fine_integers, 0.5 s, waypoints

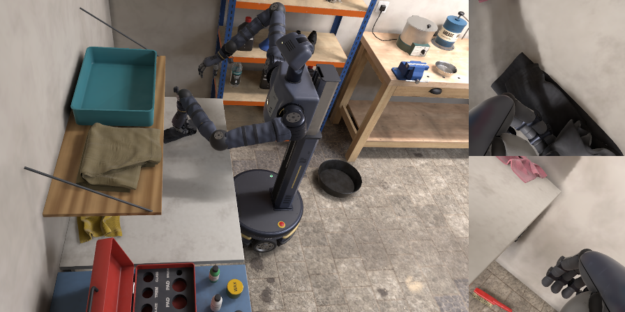R 395 -441 895, 9 1 -100, 99 10 9, 55, tips 15 12 124, 21 82 125, 4 82 125, -13 82 122, -27 84 109. L 528 -58 840, -51 -21 -83, -77 -32 55, 3, tips 16 -39 123, 21 -57 124, 4 -57 125, -13 -53 122, -28 -55 109. Base. Camera 598 1382 2204, -17 -66 -73, -99 10 13
39463,-44125,89479,20655,22867,1021,5499,1507,1173,12448,2074,8175,12534,388,8170,12543,-1251,8207,12163,-2744,8439,10932,52826,-5818,84021,21788,-14525,-4431,288,1565,-3904,12300,2085,-5713,12449,393,-5671,12506,-1298,-5264,12202,-2807,-5486,10885,0,0,0

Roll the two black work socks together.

39464,-44121,89483,20655,22867,1023,5497,1509,1190,12449,2081,8189,12557,392,8246,12548,-1271,8172,12155,-2723,8375,10923,52545,-5934,83650,22786,-15223,-3485,0,1607,-4798,11955,2047,-5084,12228,408,-5437,12414,-1296,-5335,12195,-2799,-5482,10886,0,0,0
